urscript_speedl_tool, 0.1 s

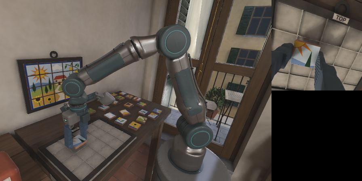R -192 423 498, 5 100 7, 54 -9 83, 55. Base. Camera 1332, 4 35 94, 99 -10 0

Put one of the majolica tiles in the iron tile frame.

speedl(in_tool([0.020, -0.006, 0.033, 0.00, 0.00, 0.00]), a=5)
rq_move(117)
set_base([0.000, 0.000, 0.00])
